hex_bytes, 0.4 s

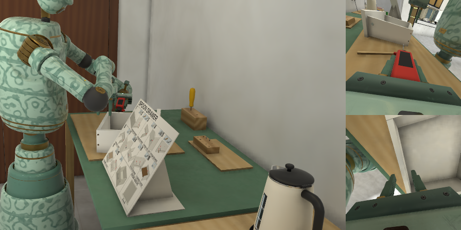R -274 498 1663, 2 100 0, 100 -2 0, 41. L -249 567 2035, 1 20 -98, -100 -2 -2, 42. Base. Camera 644, 2 28 96, 100 -7 0

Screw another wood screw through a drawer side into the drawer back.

8008008008008008009F979E8F99A87DE8C9813B6A800800800
